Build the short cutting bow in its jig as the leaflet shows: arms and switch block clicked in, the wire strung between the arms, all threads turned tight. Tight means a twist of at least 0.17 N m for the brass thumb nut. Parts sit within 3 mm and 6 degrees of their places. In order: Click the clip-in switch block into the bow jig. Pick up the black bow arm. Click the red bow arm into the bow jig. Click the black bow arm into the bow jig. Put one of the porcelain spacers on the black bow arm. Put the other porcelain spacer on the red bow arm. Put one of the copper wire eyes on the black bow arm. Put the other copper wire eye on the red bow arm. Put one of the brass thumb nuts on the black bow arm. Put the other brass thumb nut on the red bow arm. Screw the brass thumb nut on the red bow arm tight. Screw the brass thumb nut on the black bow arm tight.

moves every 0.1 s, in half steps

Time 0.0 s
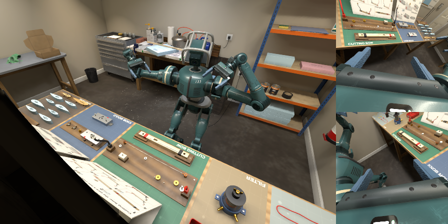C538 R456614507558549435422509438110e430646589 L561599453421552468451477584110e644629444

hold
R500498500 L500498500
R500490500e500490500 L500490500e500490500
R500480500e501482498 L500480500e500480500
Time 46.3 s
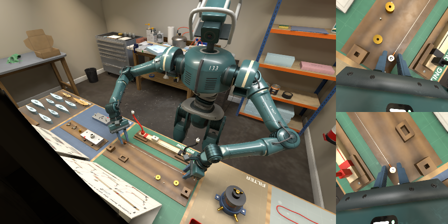C538 R437676403528588462420499440027e431607496 L522676351453588507514500599027e622615357

hold
R500500500500500500473 L500498500500500500473
hold
hold
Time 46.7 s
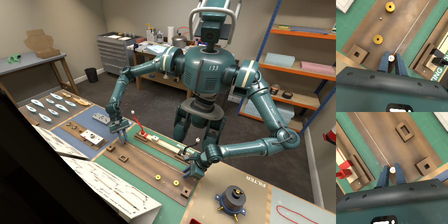C538 R437676403528588462420499440015e431607496 L522676351453588507514500599015e622615357

L500500500
hold
hold
R501486498 L500486500
R502468496 L497470501
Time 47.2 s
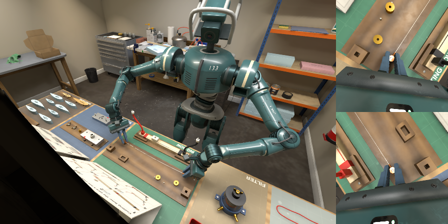C538 R438675402528588462420500440014e431607496 L522675351453588507514500599014e622615357

R503450493 L492452499
R507438490 L488438502
R509420495 L491418507
R512406503501502498500 L494404513
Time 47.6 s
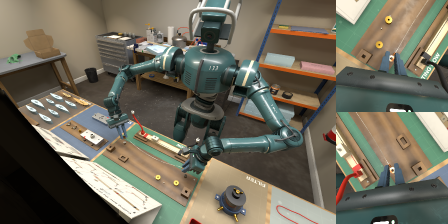C538 R439661401528588462420499440014e430602497 L520661351453588507514500599014e621611355

R512398507 L500398515
R512398512 L504398517
R515402520 L508402523
R522410529 L514410534
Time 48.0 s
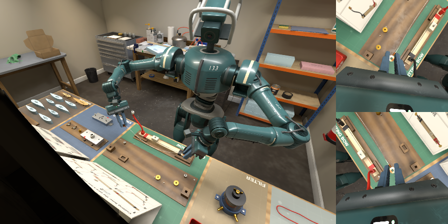C538 R441640404528588462420500441014e429595500 L520640355453588507514500599014e621603352

R534434552 L529434554
R545460572 L542460573e532476503
R545480572 L543478571
R536488557 L536488557
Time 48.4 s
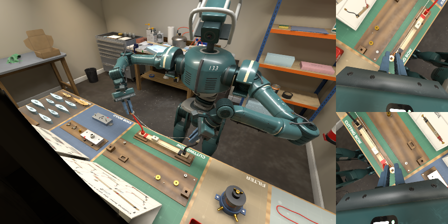C538 R450629417527588462420499441014e432585513 L528629369452588506514500599014e626598352

R520496530 L519496532
R507500509
hold
hold
